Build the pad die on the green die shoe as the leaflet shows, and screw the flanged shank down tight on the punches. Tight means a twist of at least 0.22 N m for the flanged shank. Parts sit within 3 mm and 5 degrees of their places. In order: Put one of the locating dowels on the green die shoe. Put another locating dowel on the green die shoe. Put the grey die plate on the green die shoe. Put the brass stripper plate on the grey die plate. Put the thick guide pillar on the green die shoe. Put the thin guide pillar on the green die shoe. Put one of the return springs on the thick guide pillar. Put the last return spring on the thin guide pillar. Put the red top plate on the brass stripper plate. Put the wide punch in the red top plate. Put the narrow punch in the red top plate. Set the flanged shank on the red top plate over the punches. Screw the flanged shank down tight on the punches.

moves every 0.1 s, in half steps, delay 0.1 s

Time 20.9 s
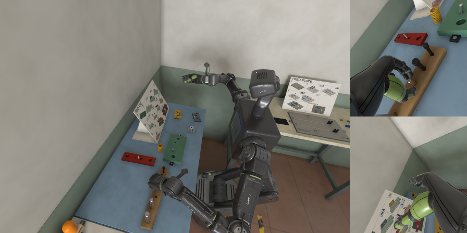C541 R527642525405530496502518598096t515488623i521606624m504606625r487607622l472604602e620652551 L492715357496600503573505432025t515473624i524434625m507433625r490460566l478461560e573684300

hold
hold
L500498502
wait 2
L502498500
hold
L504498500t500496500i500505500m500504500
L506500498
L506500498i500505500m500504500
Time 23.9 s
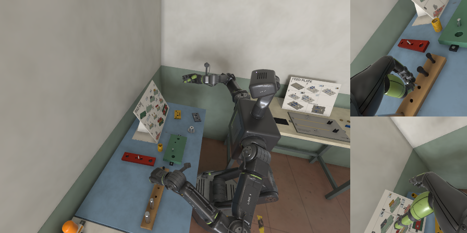C541 R527642525405530496502518598096t515488623i521606624m504606625r487607622l472604602e620652551 L497702361496600503573505432001t515463624i523450625m506445625r490459559l478460554e571680298

L571488573i500502499r500499499e495518512
L570490575t500493498i499503499m500505498r500499498e487524519
L566490577l500500499
L560490581500500498500
L552492587
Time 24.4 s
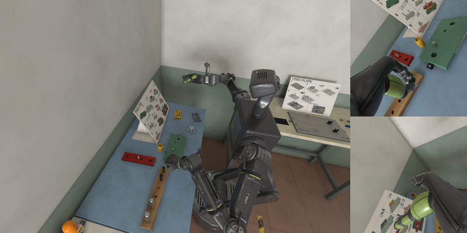C541 R527642525405530496502518598096t515488623i521606624m504606625r487607622l472604602e620652551 L515700382496600503573505432000t515462624i523450625m506445625r490458557l478459552e566686305

L540496594
L525498599
L511498601
L499500600
L489504600
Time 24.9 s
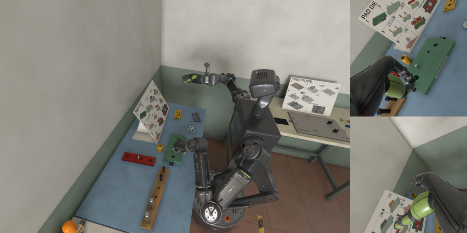C541 R527642525405530496502518598096t515488623i521606624m504606625r487607622l472604602e620652551 L523699408496600503573505432000t515462624i523450625m506445625r490458557l478459552e548695330

L483504599
L481506595
L482510591
L487522571
L492536540
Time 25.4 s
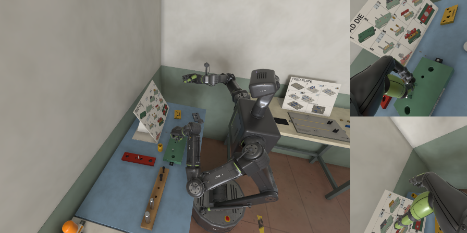C541 R527642525405530496502518598096t515488623i521606624m504606625r487607622l472604602e620652551 L518702435497600502573504432000t515462624i523450625m506445625r490458557l478459552e540696354

L497534512
hold
L500502496
hold
hold
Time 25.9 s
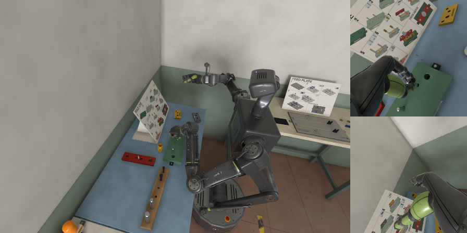C541 R527642525405530496502518598096t515488623i521606624m504606625r487607622l472604602e620652551 L517707438496600503573505432000t515462624i523450625m506445625r490458557l478459552e542698354

hold
hold
L502498496
L502498496
L502498496
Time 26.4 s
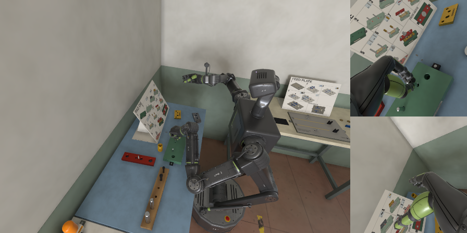C541 R527642525405530496502518598096t515488623i521606624m504606625r487607622l472604602e620652551 L517707438496600503573505432000t515462624i523450625m506445625r490458557l478459552e542698354

hold
hold
L496504500498500496500
L494508504494500490500
L496506502
L500504500
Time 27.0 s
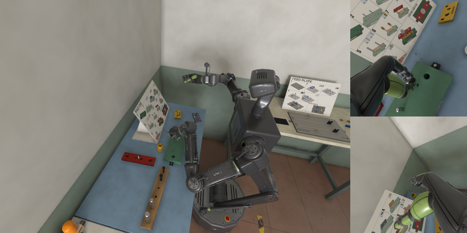C541 R527642525405530496502518598096t515488623i521606624m504606625r487607622l472604602e620652551 L516709439501600501573500432000t515462624i523450625m506445625r490458557l478459552e541698355

L500508498
L502512496
L502508496
hold
hold
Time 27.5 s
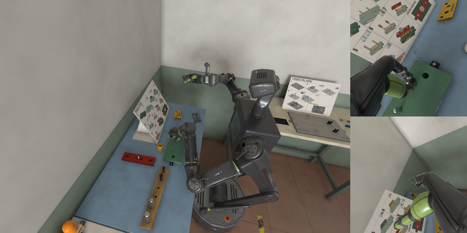C541 R527642525405530496502518598096t515488623i521606624m504606625r487607622l472604602e620652551 L516711439501600501573500432000t515462624i523450625m506445625r490458557l478459552e542699355

L502514498t499494498i500502499
L502526498
L500520498
hold
hold
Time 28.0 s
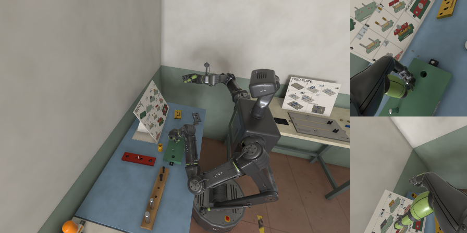C541 R527642525405530496502518598096t515488623i521606624m504606625r487607622l472604602e620652551 L516715439501600501573500432000t515463624i524451625m506445625r490458557l478459552e544700354

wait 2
Rr500499500
Ri501500500m501500500r500480501l501492504
Ri502500500m502500500r501448487l503463506
Rr502437457l507439486
Ri502500500r502457447l507445457
